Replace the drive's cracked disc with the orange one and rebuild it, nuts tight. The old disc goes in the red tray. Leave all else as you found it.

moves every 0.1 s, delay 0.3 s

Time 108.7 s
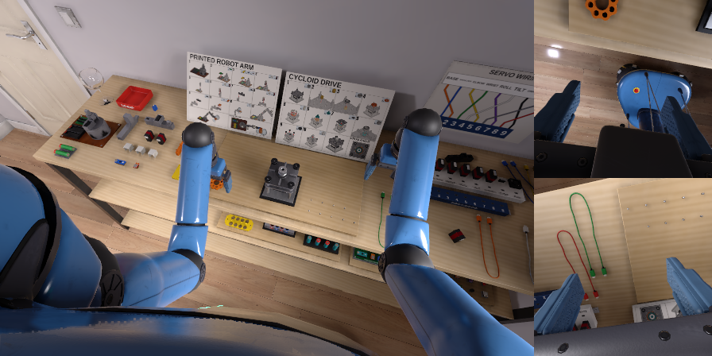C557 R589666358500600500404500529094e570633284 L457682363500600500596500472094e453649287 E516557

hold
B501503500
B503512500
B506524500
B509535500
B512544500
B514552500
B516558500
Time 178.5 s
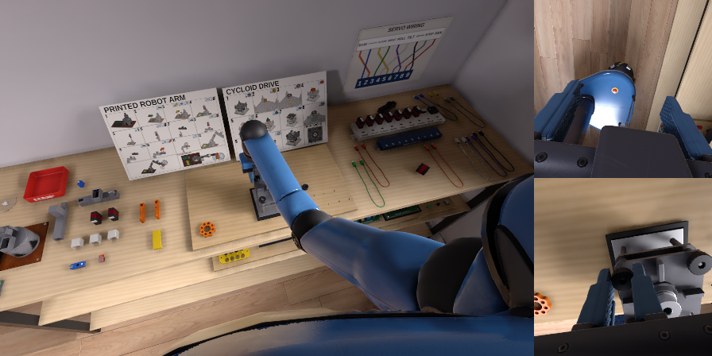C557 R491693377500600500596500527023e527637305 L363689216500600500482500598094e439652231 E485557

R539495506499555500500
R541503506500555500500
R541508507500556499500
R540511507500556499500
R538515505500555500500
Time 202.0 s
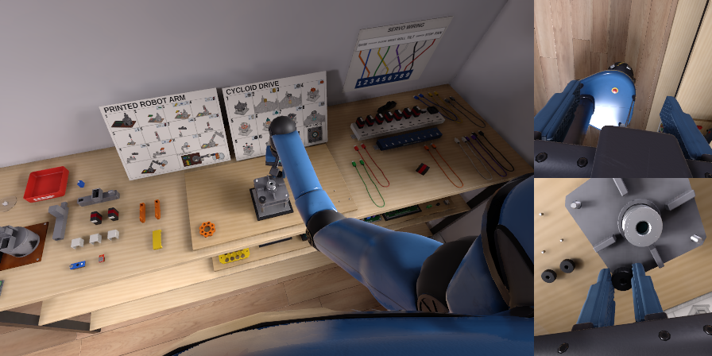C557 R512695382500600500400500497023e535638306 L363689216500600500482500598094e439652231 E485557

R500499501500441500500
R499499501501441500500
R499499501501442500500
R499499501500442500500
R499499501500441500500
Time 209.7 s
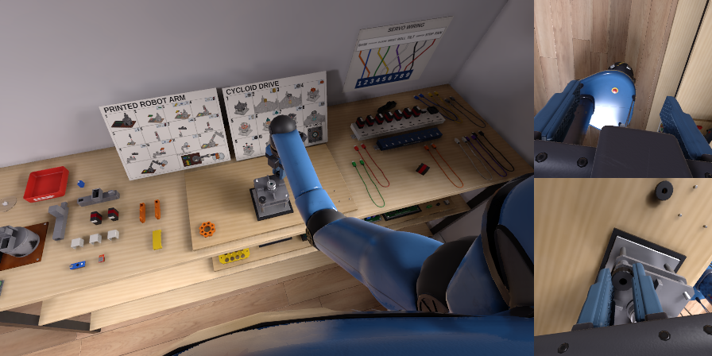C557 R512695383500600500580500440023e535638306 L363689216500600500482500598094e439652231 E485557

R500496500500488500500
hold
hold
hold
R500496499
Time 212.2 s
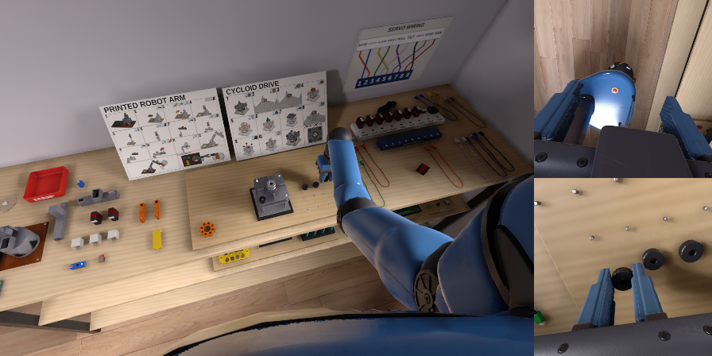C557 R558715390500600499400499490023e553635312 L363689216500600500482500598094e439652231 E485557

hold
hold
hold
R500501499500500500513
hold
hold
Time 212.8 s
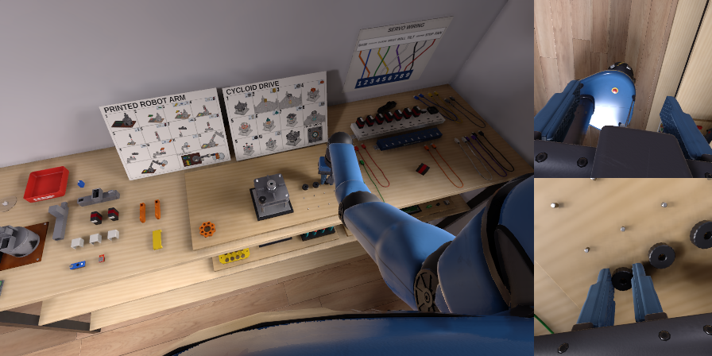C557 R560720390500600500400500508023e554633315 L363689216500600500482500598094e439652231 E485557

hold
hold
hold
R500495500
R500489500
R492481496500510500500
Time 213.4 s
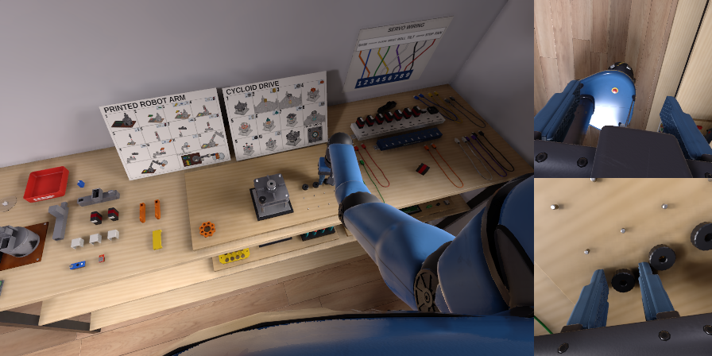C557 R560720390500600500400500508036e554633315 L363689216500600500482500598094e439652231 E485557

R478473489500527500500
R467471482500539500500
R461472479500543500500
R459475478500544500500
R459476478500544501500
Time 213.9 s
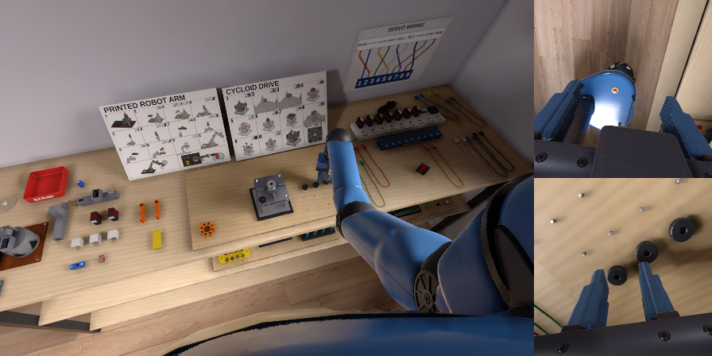C557 R555712387500600500404500527036e551638309 L363688216500600500482500598094e439652230 E485557

R459476479499544501500
R459476479499543501500
R458476478500543500500
R458477477499543500500
R457481478499543501500
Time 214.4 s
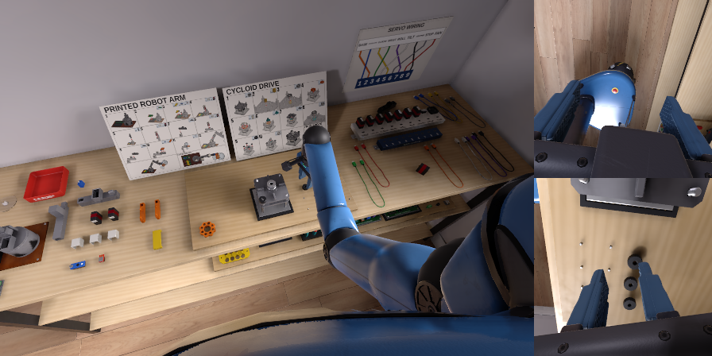C557 R534698376500600501455500589036e544644297 L363689216500600500482500598094e439652231 E485557

R455486477500543501500
R456493477500543500500
R458501478499543500500
R468507483500533501500
R485512492500516501500
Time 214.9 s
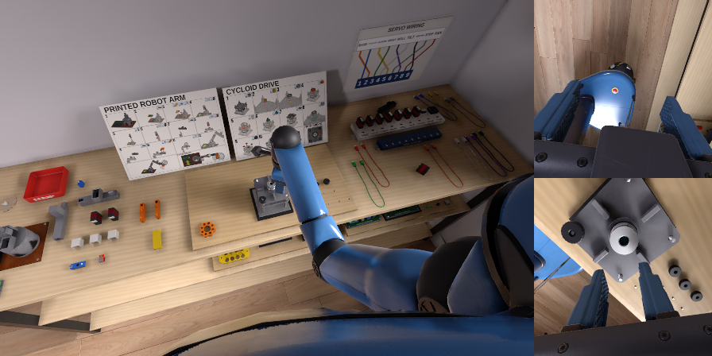C557 R510687364500600501534499594036e537646291 L363689216500600500482500598094e439652231 E485557

R497512498
hold
hold
hold
hold
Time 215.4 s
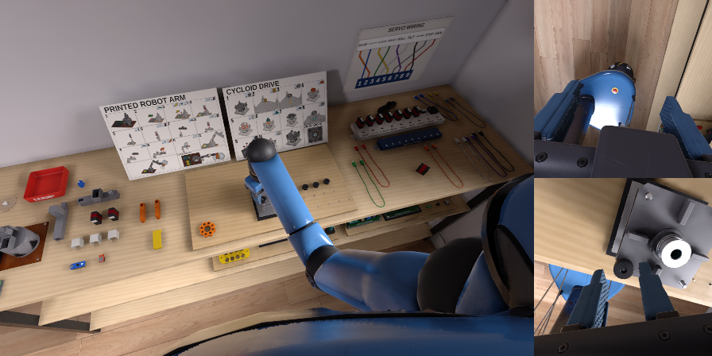C557 R497690357500600500573500568036e534646288 L363689216500600500482500598094e439652231 E485557

R500504500
R500509500
R500512500
R501512500500500500464
R501507500
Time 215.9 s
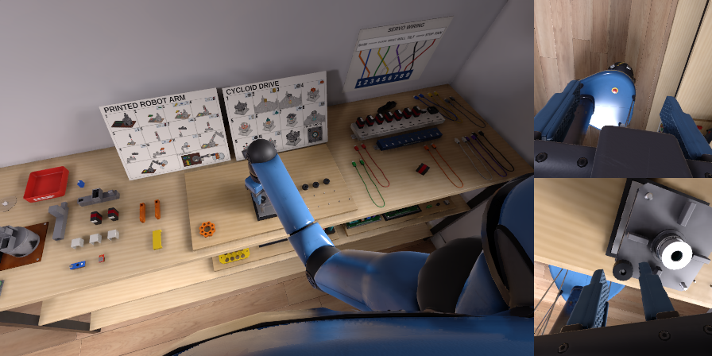C557 R497691357500600500573500568036e534647287 L363689216500600500482500598094e439652231 E485557

hold
hold
hold
hold
R500500500500496500500
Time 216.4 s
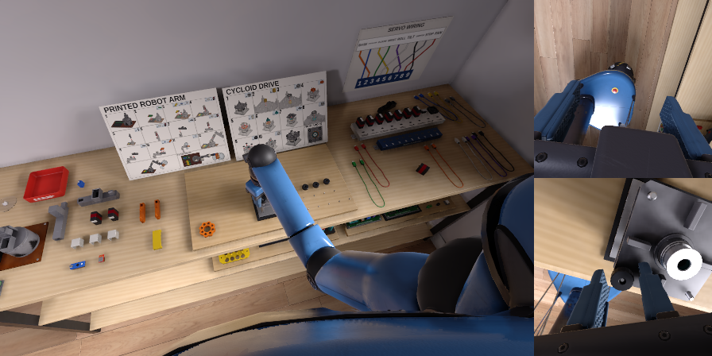C557 R497696357500600500573500568031e534647287 L363689216500600500482500598094e439652231 E485557

R500500500500476500500
R500500500500453500500
R500500500500443500500
R500500500500441500500
R500500500500441500500
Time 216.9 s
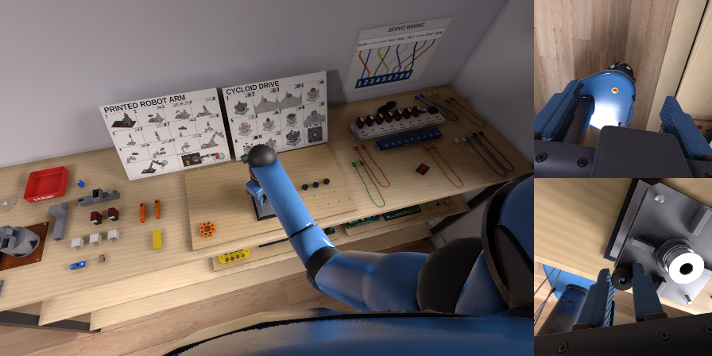C557 R497696357500600500561500579024e534647287 L363689216500600500482500598094e439652231 E485557

R500500500500441500500
R500500500500441500500
R500500500500442500500
R500500500500442500500
R500500500500441500500
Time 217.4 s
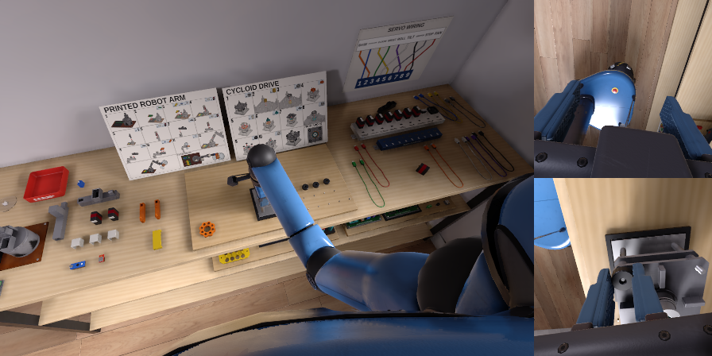C557 R497696357500600500456500590024e534647287 L363689216500600500482500598094e439652231 E485557

R500500500500441500500
R500500500500441500500
R500500500500441500500
R500500500500441500500
R500500500500442500500
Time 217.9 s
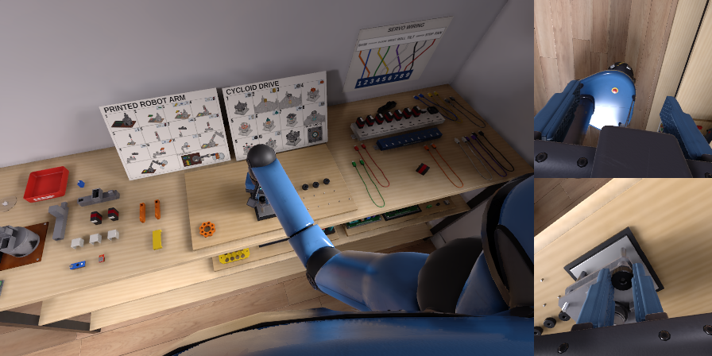C557 R497696357500600500400500500024e534647287 L363689216500600500482500598094e439652231 E485557

R500500500500442500500
R500500500500441500500
R500500500500441500500
R500500500500441500500
R500500500500441500500
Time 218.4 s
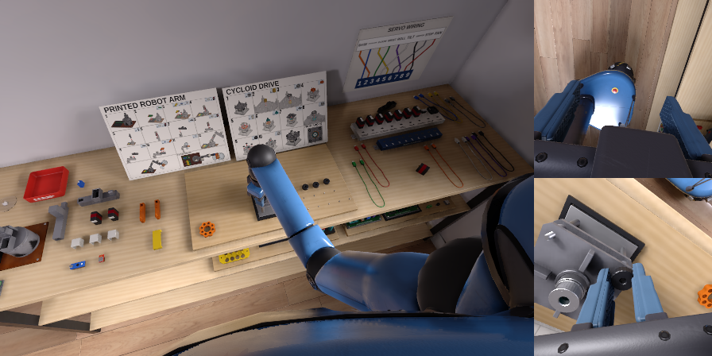C557 R497696357500600500456500410024e534647287 L363689216500600500482500598094e439652231 E485557

R500500500500441500500
R500500500500442500500
R500500500500442500500
R500500500500441500500
R500500500500441500500
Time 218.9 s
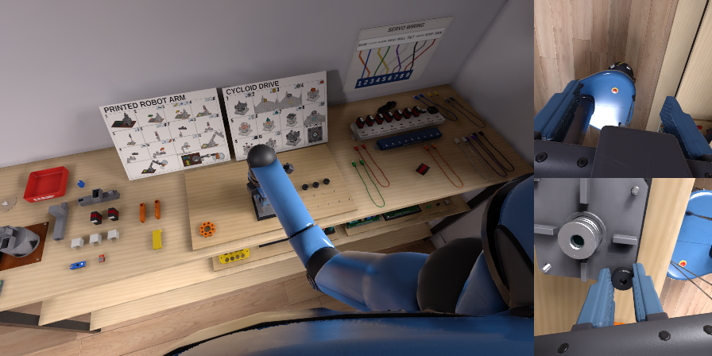C557 R497696357500600500563500422024e534647287 L363689216500600500482500598094e439652231 E485557

R500500500500445500510
R500500500500466500506
hold
R500500500500498500500
hold
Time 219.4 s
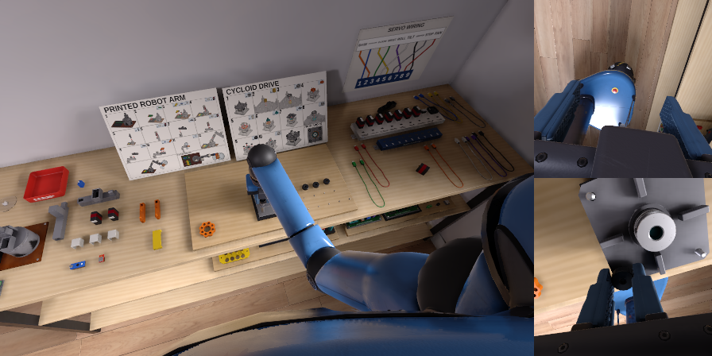C557 R497696357500600500598500520024e534647287 L363689216500600500482500598094e439652231 E485557

hold
hold
hold
R500499500500525500500
R500499500500550500500
R500500500500558500500
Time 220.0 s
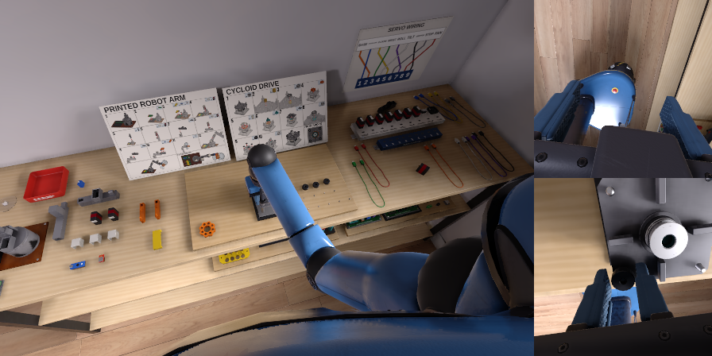C557 R497696357500600500595500530030e534647287 L363689216500600500482500598094e439652231 E485557

R500500500500559500500
R500500500500559500500
R500500500500559500500
R500500500500559500500
R500500499500558500500
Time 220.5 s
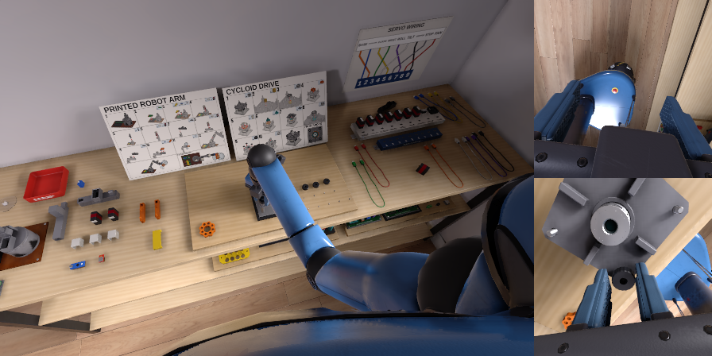C557 R497696357500600500581500441030e534647287 L363689216500600500482500598094e439652231 E485557

R500500499500558500500
R501499500500559500500
R500499500500559500500
R500500500500559500500
R500500500500558500500
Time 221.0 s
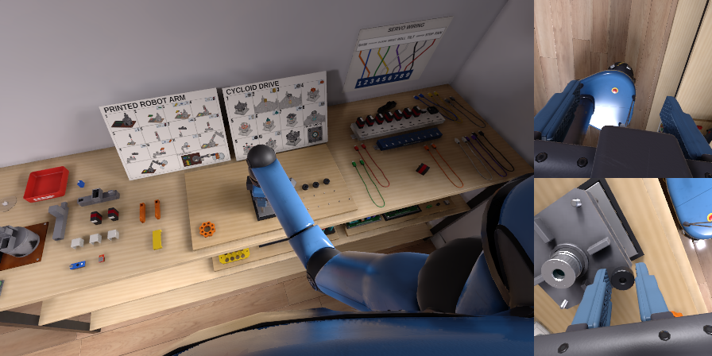C557 R497696357500600500483500402030e534647287 L363689216500600500482500598094e439652231 E485557

R500500500500559501500
R500500500500559501500
R501500500500558500500
R500499500500558500500
R500499500500559500500
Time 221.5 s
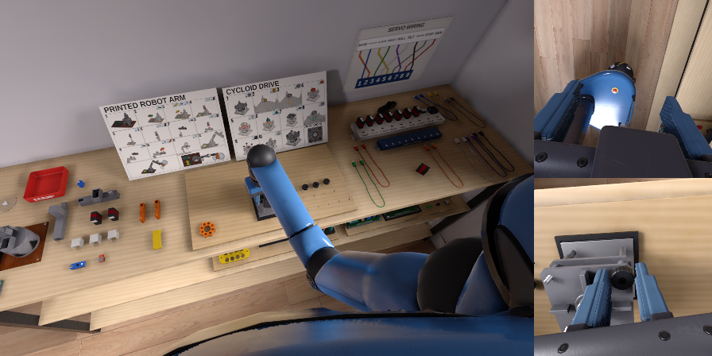C557 R497696357500600500404500474030e534647287 L363689216500600500482500598094e439652231 E485557

R500500500500559500500
R500500500500559500500
R500500500500559501500
R500500500500554501470
R500500499500534500500
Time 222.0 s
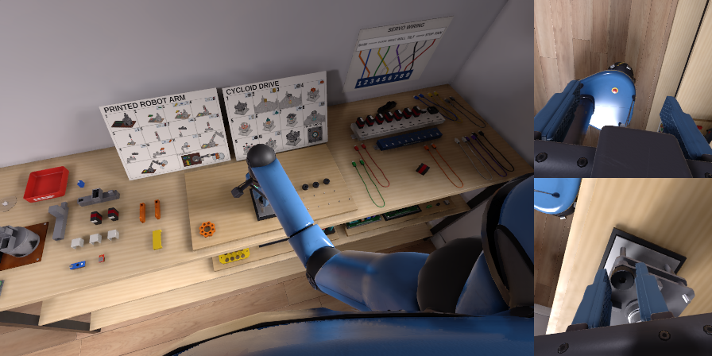C557 R497696357500600500434500575030e534647287 L363689216500600500482500598094e439652231 E485557

hold
hold
hold
R500500500500500500500
R500500500500496500500
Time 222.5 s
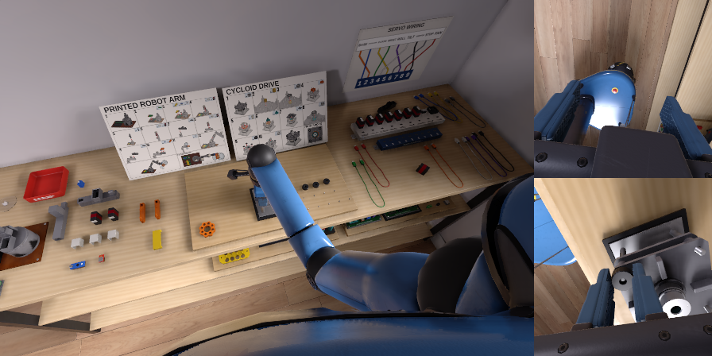C557 R497696357500600500492500600024e534647287 L363689216500600500482500598094e439652231 E485557

R500499500500475500500
R500499500500453500500
R500499500500443500500
R500499500500442500500
R500499500500442500500
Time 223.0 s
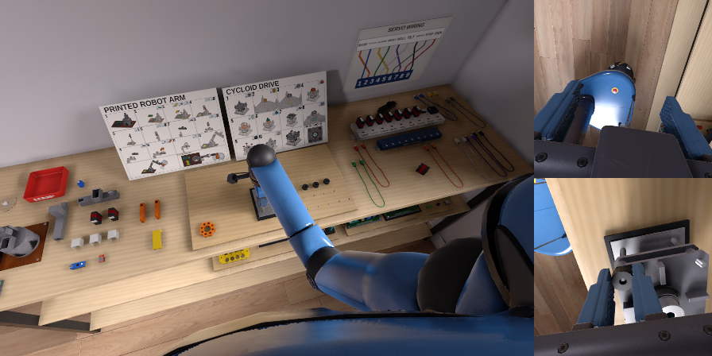C557 R497696357500600500466500594023e534647287 L363689216500600500482500598094e439652231 E485557

R500499501500441500500
R500499501500441500500
R500499501500441500500
R500499501500441500500
R500499501500442500500
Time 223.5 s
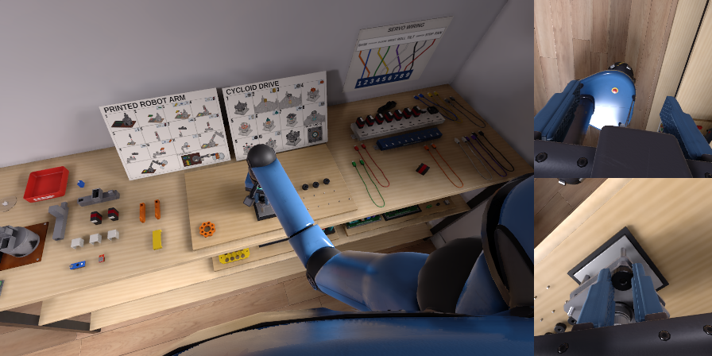C557 R497696357500600500401500511023e534647287 L363689216500600500482500598094e439652231 E485557

R500499500500442500500
R500499500500441500500
R500499500500441500500
R500499500500441500500
R500499500500441500500
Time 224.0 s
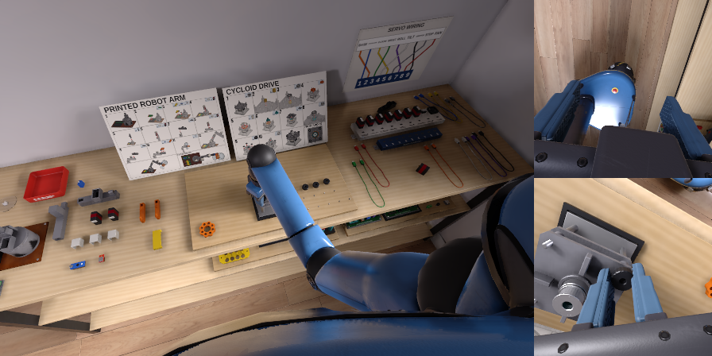C557 R497696357500600500447500415023e534647287 L363689216500600500482500598094e439652231 E485557

R500499500500441500500
R500499500500441500500
R500499500500442500500
R500499500500442500500
R500499500500441500500
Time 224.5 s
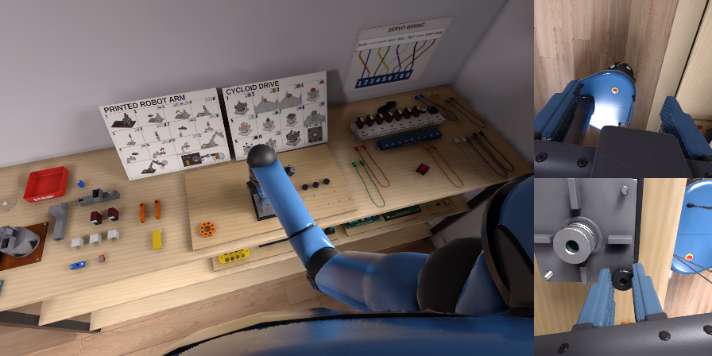C557 R497696357500600500554500416023e534647287 L363689216500600500482500598094e439652231 E485557

R500499500500441499500
R500499500500446499510
R500499500500466500507
R500499500500488500500
hold
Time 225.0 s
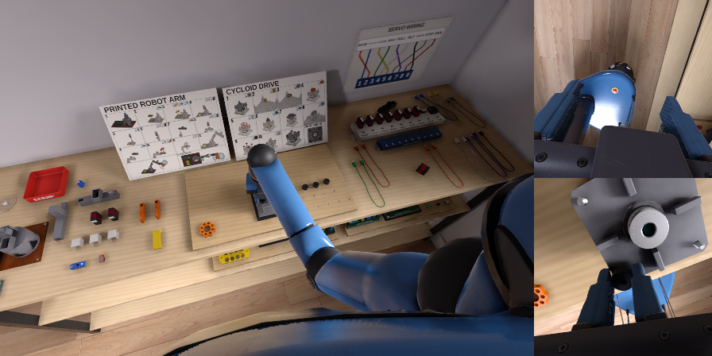C557 R497696357500600500599500511023e534647287 L363689216500600500482500598094e439652231 E485557

hold
hold
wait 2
R500500500500525500500
R500500500500550500500
R500500500500558500500
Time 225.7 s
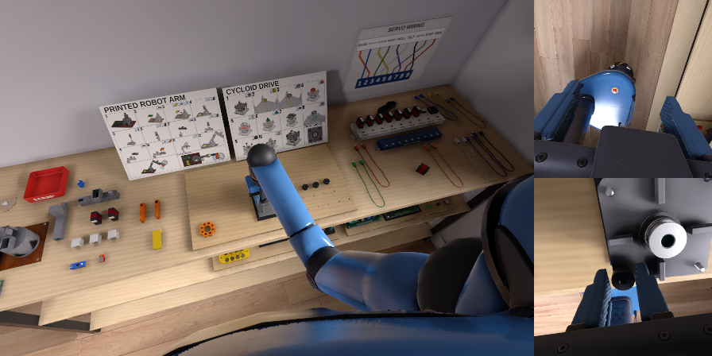C557 R497695357500600500595500530030e534647287 L363689216500600500482500598094e439652231 E485557

R500500500500558500500
R500500499500558500500
R500500499500559500500
R501500500500559500500
R501500500500559500500
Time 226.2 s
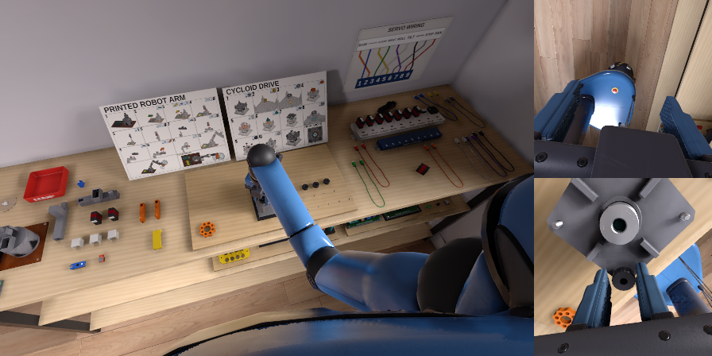C557 R497695357500600500587500451030e534647287 L363689216500600500482500598094e439652231 E485557

R500500500500559500500
R500499500500558500500
R500499500500558500500
R500500500500559500500
R500500500500559500500
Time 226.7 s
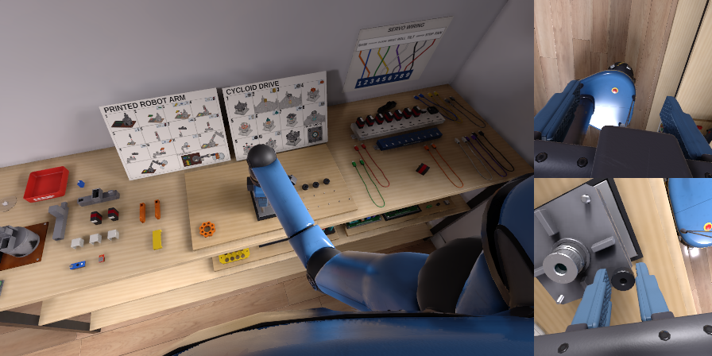C557 R497696357500600500493500400030e534647287 L363689216500600500482500598094e439652231 E485557

R500500500500558500500
R500500500500558501500
R500499500500559501500
R500499500500559500500
R500500500500559500500
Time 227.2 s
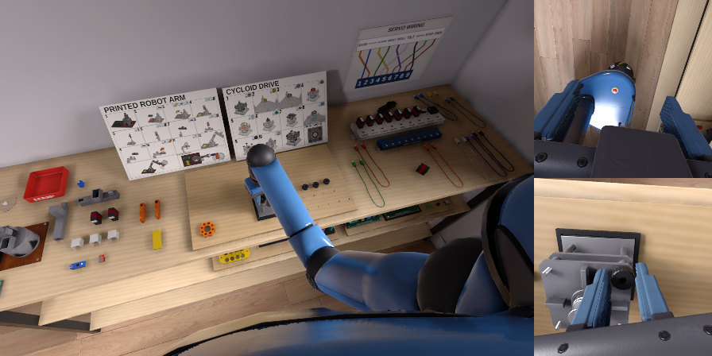C557 R497696357501600500407501463030e534647287 L363689216500600500482500598094e439652231 E485557

R500500499500559500500
R500500499500558500500
R500500500500558500500
R500500500500555500470
R500499500500534500500
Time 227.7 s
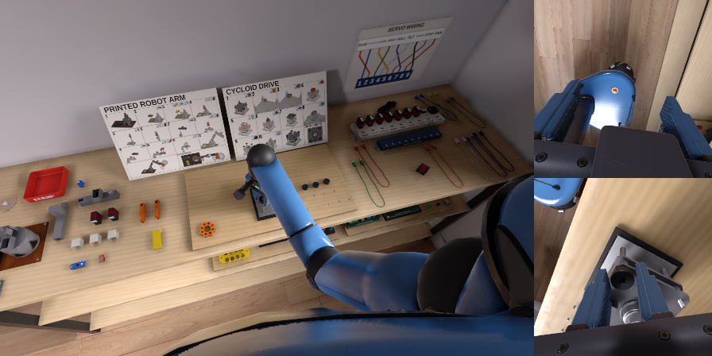C557 R497695357500600500427500568030e534647287 L363689216500600500482500598094e439652231 E485557

R500499500500512500500
hold
hold
hold
R500500500501495500500
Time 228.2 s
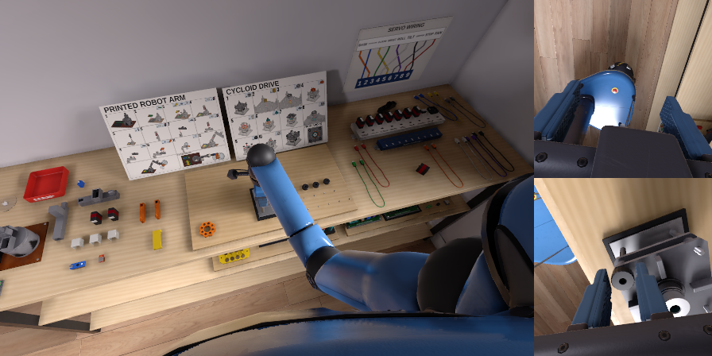C557 R497695357500600500493500600025e534647287 L363689216500600500482500598094e439652231 E485557

R500500500501475500500
R500500500500453500500
R500500500500443500500
R500500500500441500500
R500500500500441500500
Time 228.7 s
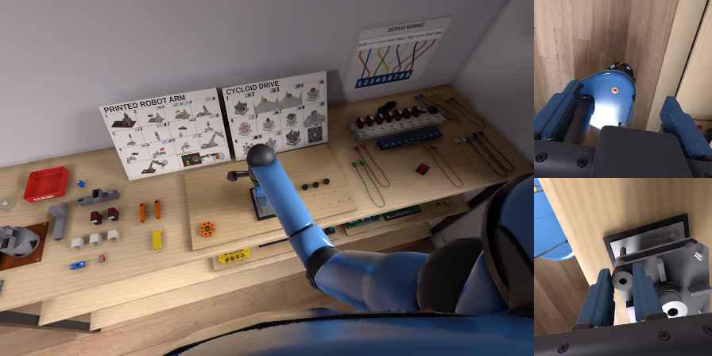C557 R497695357500600500476500597024e534647287 L363689216500600500482500598094e439652231 E485557

R500500500500442500500
R500500501500441500500
R500500501500441500500
R500500501500441500500
R500500501500441500500
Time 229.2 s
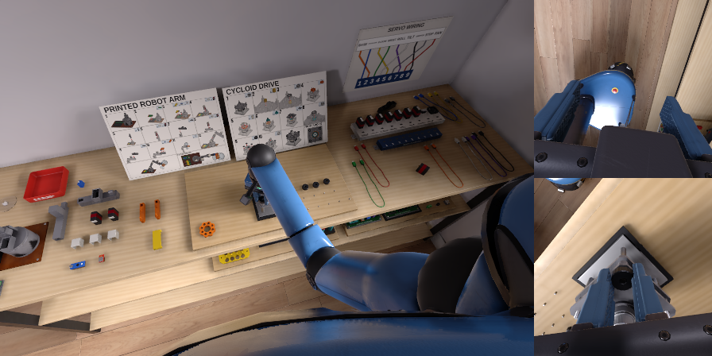C557 R497695357500600500403500522024e534647287 L363689216500600500482500598094e439652231 E485557

R500500500500442500500
R500500500499442500500
R500500500499441500500
R500500500500441500500
R500500500500441500500
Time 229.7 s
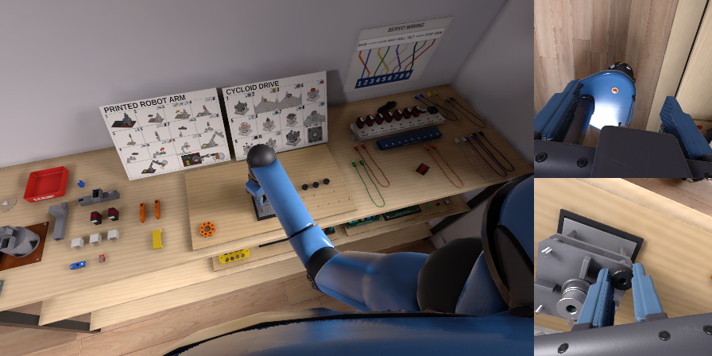C557 R497695357500600501438500422024e534647287 L363689216500600500482500598094e439652231 E485557

R500500500500441500500
R500500500500441500500
R500500500500442500500
R500500500500442500500
R500500500500441500500
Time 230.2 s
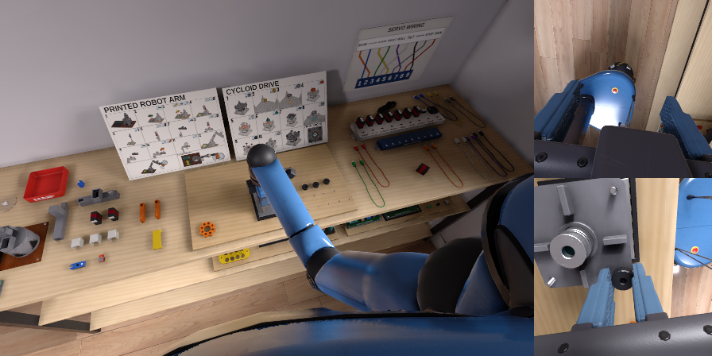C557 R497695357500600500544500410024e534647287 L363689216500600500482500598094e439652231 E485557

R500500500500441500500
R500500500500445500510
R500500500500466500506
hold
hold
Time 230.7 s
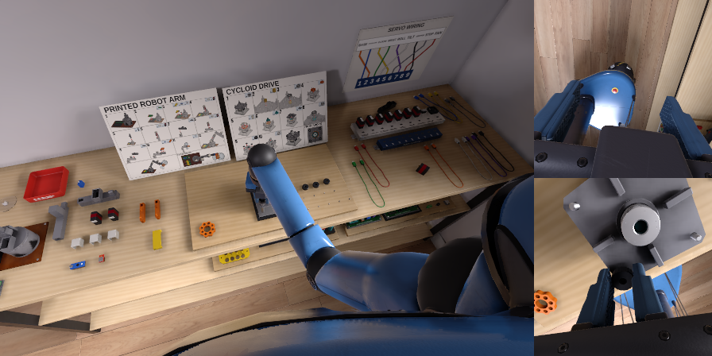C557 R497695357500600500600500500024e534647287 L363689216500600500482500598094e439652231 E485557

R500500500500500500500
hold
hold
hold
hold
R500499500500525500500
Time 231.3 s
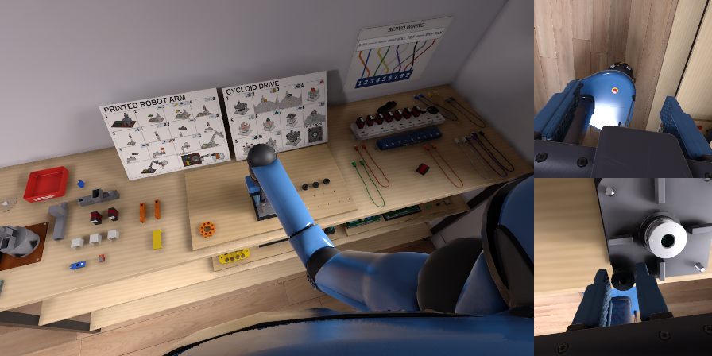C557 R497695357500600500595500530030e534647287 L363689216500600500482500598094e439652231 E485557

R500499500500550500500
R500500500500558500500
R500500500500558500500
R500500499500558500500
R500500499500559500500
R501500500500559500500
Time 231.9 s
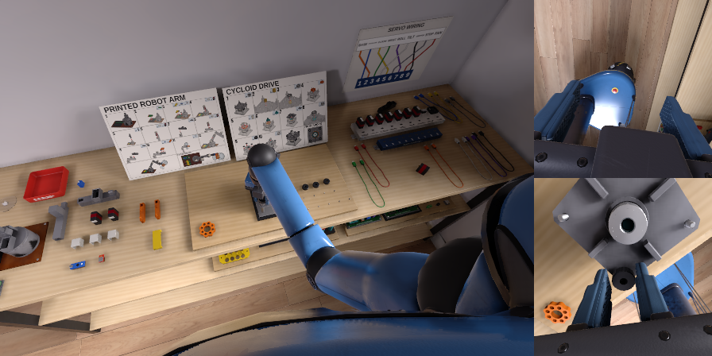C557 R497695357500600500592500461030e534647287 L363689216500600500482500598094e439652231 E485557

R500500500500559500500
R500500500500559500500
R500499500500559500500
R500499500500558500500
R500500500500558500500
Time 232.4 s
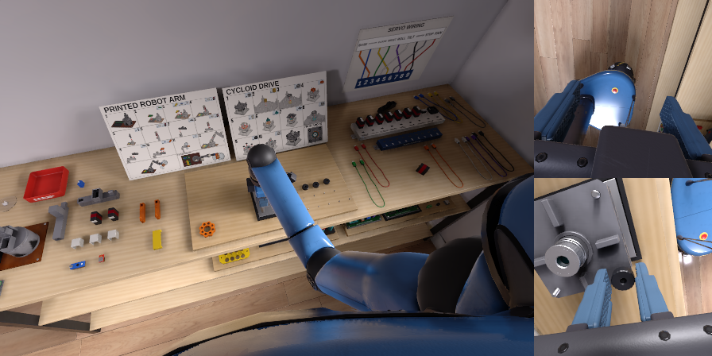C557 R497695357500600500504500400030e534647287 L363689216500600500482500598094e439652231 E485557

R500500500500559501500
R500500500500559501500
R501500500500559500500
R500500500500559500500
R500499500500558500500
